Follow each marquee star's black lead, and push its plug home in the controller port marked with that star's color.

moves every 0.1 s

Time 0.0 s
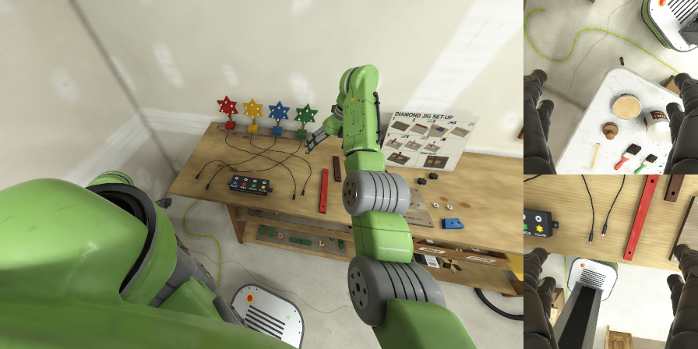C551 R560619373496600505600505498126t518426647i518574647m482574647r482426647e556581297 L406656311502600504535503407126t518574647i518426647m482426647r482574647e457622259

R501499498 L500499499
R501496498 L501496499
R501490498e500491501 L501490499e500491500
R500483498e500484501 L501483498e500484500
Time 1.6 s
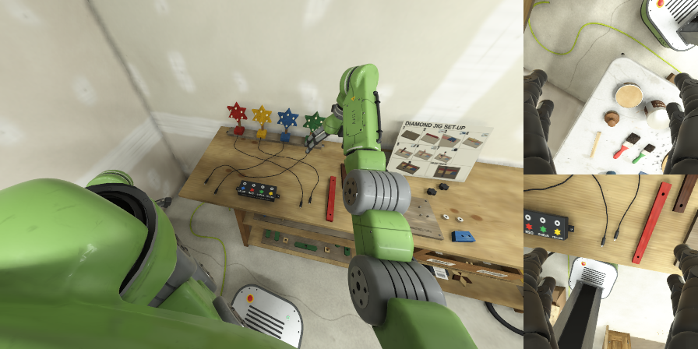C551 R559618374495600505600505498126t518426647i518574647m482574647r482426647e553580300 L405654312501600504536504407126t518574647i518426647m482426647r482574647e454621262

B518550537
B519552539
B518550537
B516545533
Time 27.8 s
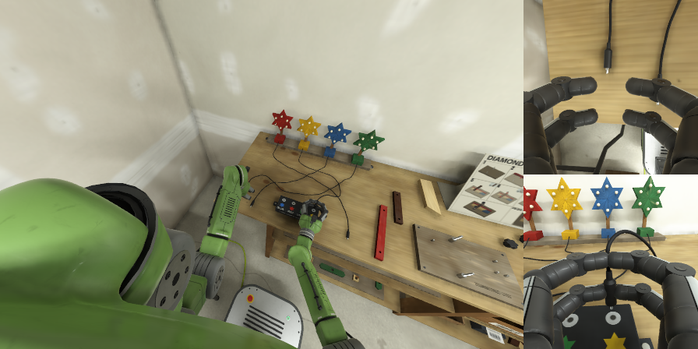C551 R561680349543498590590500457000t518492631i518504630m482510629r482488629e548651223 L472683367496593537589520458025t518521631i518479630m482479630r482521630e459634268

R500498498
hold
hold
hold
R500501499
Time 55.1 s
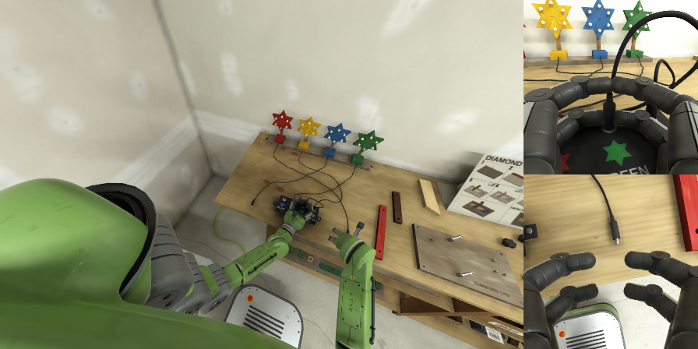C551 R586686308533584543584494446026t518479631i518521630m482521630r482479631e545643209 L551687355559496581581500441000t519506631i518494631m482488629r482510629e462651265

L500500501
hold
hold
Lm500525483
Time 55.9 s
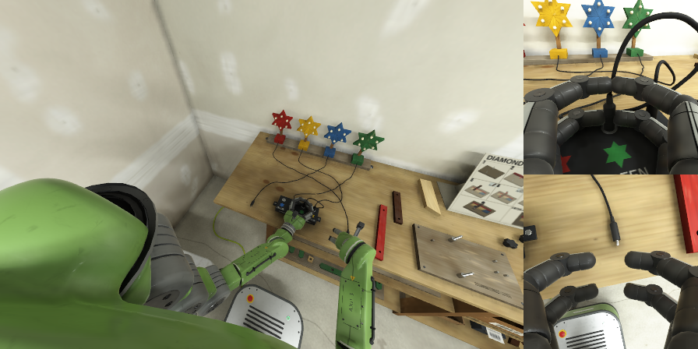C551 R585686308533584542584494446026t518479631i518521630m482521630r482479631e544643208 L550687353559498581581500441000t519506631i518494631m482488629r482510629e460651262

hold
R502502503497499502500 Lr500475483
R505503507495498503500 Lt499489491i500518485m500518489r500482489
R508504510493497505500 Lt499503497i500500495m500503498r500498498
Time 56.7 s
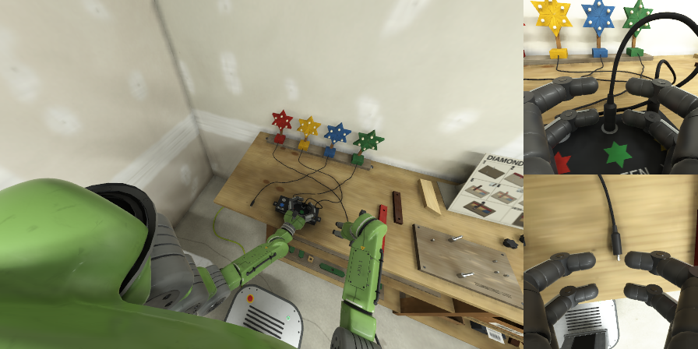C551 R591691316518596524589495454026t518479631i518521630m482521630r482479631e550643227 L550687353559498581581500441027t518522631i518479630m482479630r482521630e460651262

R514512518486495510500 Li500498501m500497501r500501501
R513513516487495509500 Lt500499500m500500501
R512514514489496507500 Lt500499500m500501500r500499500
R509516512491497506500 Li500501500
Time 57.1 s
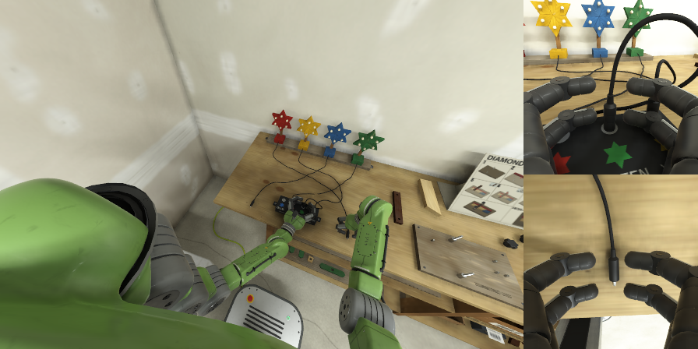C551 R596698322504600506592498460026t518479631i518521630m482521630r482479631e560639246 L550687353559498581581500441027t518521631i518478631m482478631r482521631e460651261

R507517509493498505500
R504515505495498503500
R502512502498499501500
R500506500
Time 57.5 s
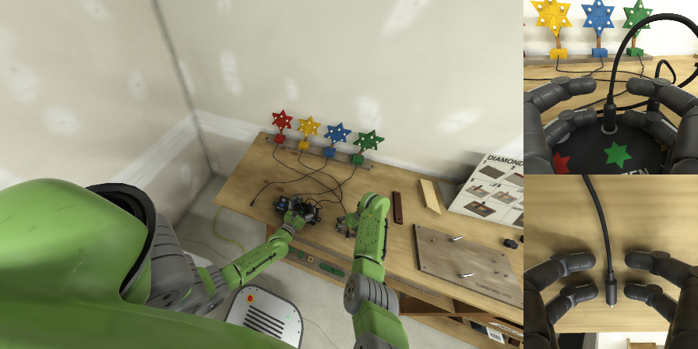C551 R598704324500600500593500462026t518479631i518521630m482521630r482479631e564636255 L550687353559498581581500441026t518521631i518479631m482478631r482521631e460651261

hold
R499500499
R499500500500500500500
hold
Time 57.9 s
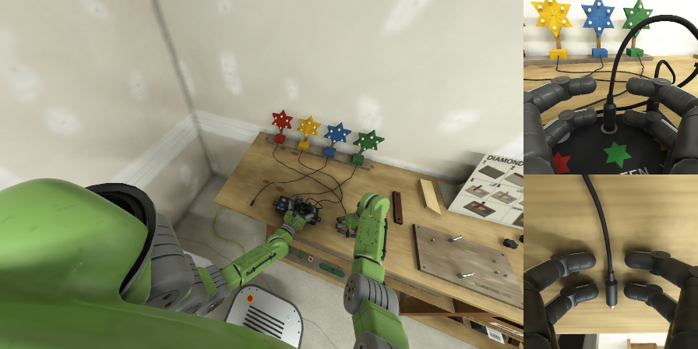C551 R598704324500600500593500462026t518479630i518521630m482521630r482479630e564636255 L550687353559498581581500441026t518521631i518479631m482478631r482521631e460651262

hold
Rt500502500i500498500m500498500r500503500 L492499491500499500500
Rt500504500i500495500m500495500r500505500 L484498482499498501500
L476496477497495502500
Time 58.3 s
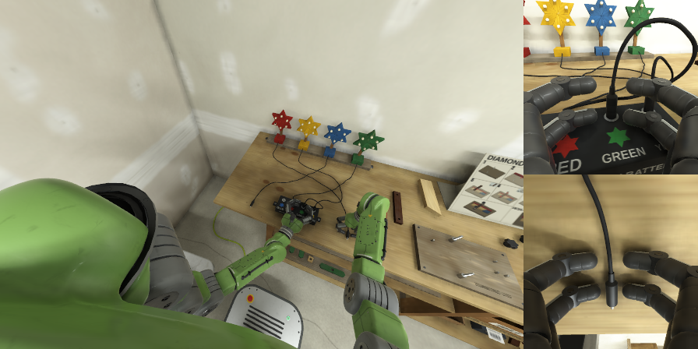C551 R598704324500600500593500462023t518481630i518519630m482519630r482481630e564636255 L547687349558499582582500442026t518521631i518479631m482478631r482521631e456651258

Rt500504500i500495500m500495500r500505500 L472492476495492503500
Rt500503500i500495500m500495500r500505500 L469492480492488504500
Rt500503500i500495500m500495500r500505500 L468493485491486505500
Rt500503500i500495500m500495500r500505500 L470494490490485506500
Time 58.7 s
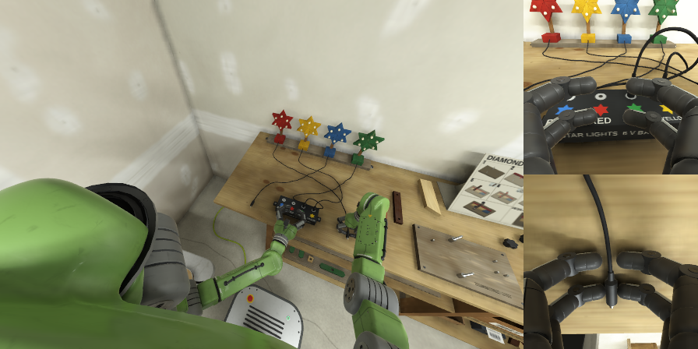C551 R598704324500600500593500462011t518485630i518513630m482513630r482487630e564636255 L532684341542513590591500458026t518521631i518479631m482478631r482521631e444648252

Rt500503500i500495500m500500501r500500501 L472494494489484507500
R500500499t500504500i500495500m500501500r500499500 L475495497488485506500
Rt500504500i500495500 L475496498487486506500
Rt500504500i500495500 L475496500486486506500
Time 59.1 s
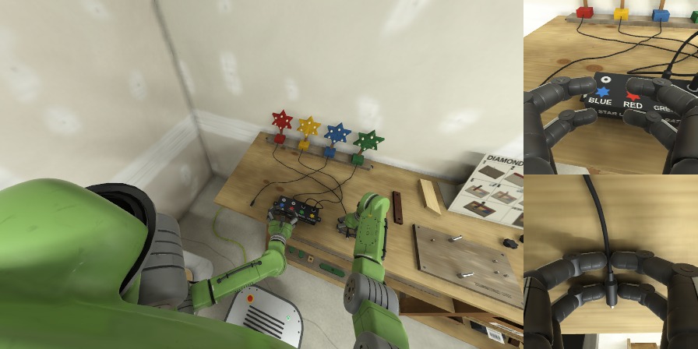C551 R598704324500600500593500462003t518489630i518508630m482514631r482487631e564636255 L522683340523530592597502475026t518521631i518479631m482478631r482521631e439645252

Rt500504500i500495500 L476496502485487506500
Rt500504500i500495500 L478497505484488505500
Rt500504500i500495500 L479498507484490504500
Rt500503498i500495497m500495498r500505498 L478498508483491504500
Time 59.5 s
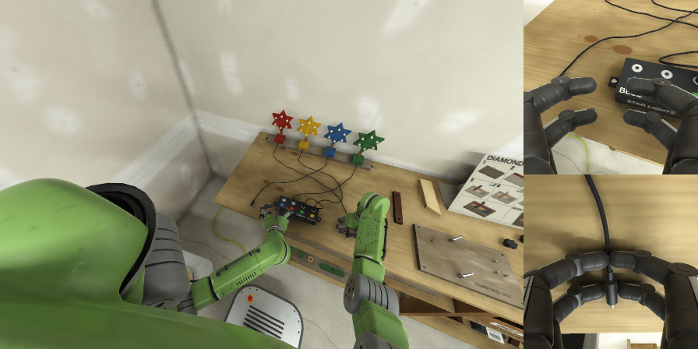C551 R598704324500600500593500462000t518491632i518506632m482514631r482486631e564636255 L512682341506552585599506490026t518521631i518479631m482478631r482521631e442643251

Rt500510492i500484488m500485491r500516491 L477499508482493504500
Rt500516487i500476480m500476484r500524484 L474499509481494504500
R500499499t500518485i500474477m500475481r500525481 L470500509481496504500
R499493499502500499500t500518486i500474478m500476482r500524482 L467500508482498504500
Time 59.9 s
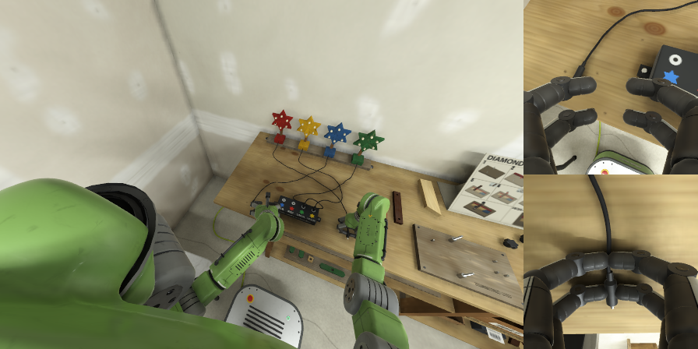C551 R598704324500600500593500462000t518492630i518505630m482511629r482489629e564636255 L501683345496573568600509496026t518521631i518479631m482478631r482521631e446641250

R499485499505501497500i500474479m500476483 L466500507482499504500
R498477499508501495500 L468501506484500504500
R497471499510501494500 L471501505487500504500
R495466499512502493500r500525483 L475500505490501503500
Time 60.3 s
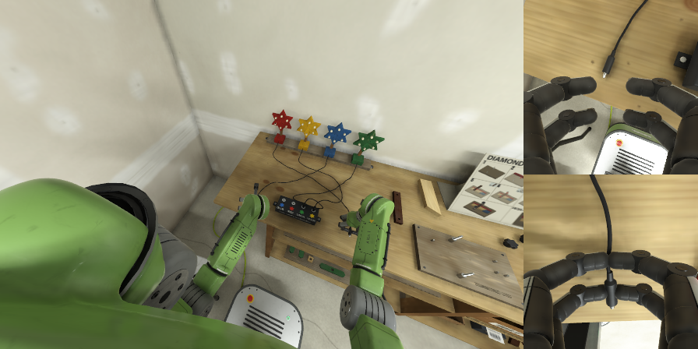C551 R597694324508599513592498461000t518492630i518505630m482511629r482489629e561638248 L486684347492587548599513493026t518521631i518479631m482478631r482521631e452640251

R494462500514502492500 L480500504492501502500
R492461501515502492500 L489500502
R489462502516502491500 L496500500
R487465504517502491500 L499499499500500501500
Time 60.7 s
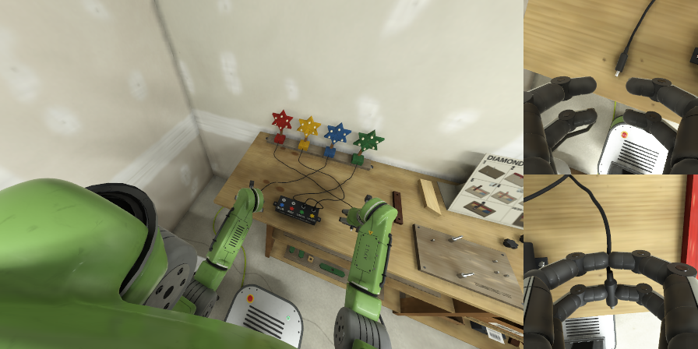C551 R595679326519593532591496458000t518492630i518505630m482511629r482489629e554640237 L482684348491590543599514491026t518521631i518479631m482478631r482521631e454639253

R484468505517502491500
R481471506517503491500
R478475508517503490500t500518486
R476480510517502490500m500475483
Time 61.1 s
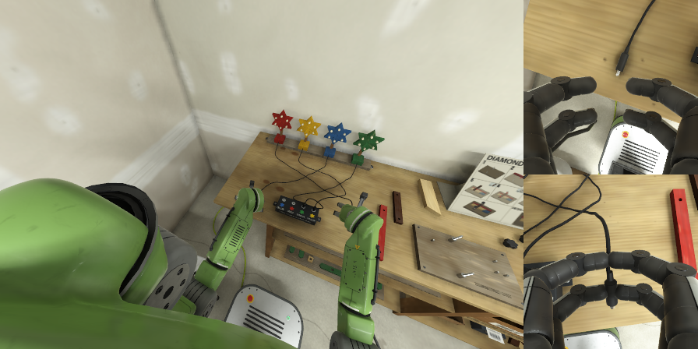C551 R586666330534577554588494453000t518492631i518505631m482511629r482489629e549643226 L482684348491590543599514491026t518521631i518479631m482478631r482521631e454639253

R473483511517502491500i500474478
R470487512517502491500i500473477
R467489513517502490500r500525482
R466492513517502490500
